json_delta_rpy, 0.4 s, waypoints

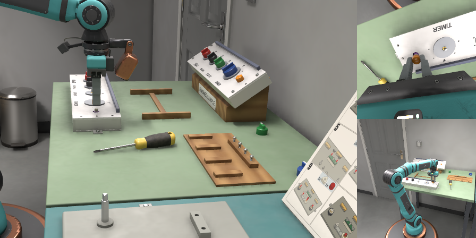R 427 11 73, 0 0 -100, -27 96 0, 21. Base. Camera 774 -1249 448, -10 95 -31, 99 11 4

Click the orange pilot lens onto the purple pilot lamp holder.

{"arm": {"position": {"x": 0.1, "y": -0.1, "z": -9.8}, "grip": 0.00}, "base": {"forward": 0.1, "left": 0.2, "turn_left": 0.0}}
